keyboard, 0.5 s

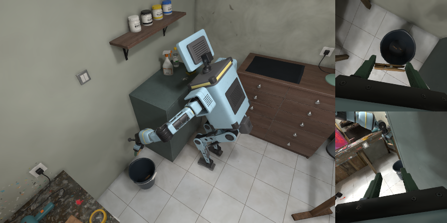R 173 1201 1196, -82 25 -52, -50 14 86, 46. L -385 1326 859, -30 95 -8, 32 17 93, 72. Camera 1949, -6 70 71, 100 9 0

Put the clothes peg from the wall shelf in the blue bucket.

R> f45 L> f44 x3
